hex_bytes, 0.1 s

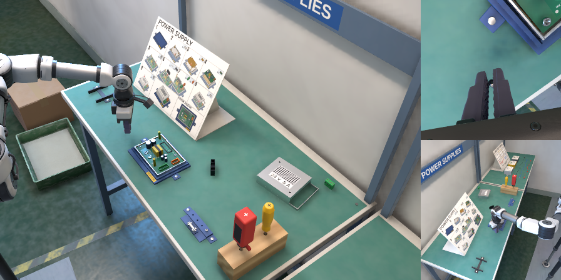R -289 1045 1131, -5 100 0, 4 0 -100, 8. Base. Camera 1094, 0 70 72, 100 0 0

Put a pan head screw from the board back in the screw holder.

8278557697FF83980EFEE800800800
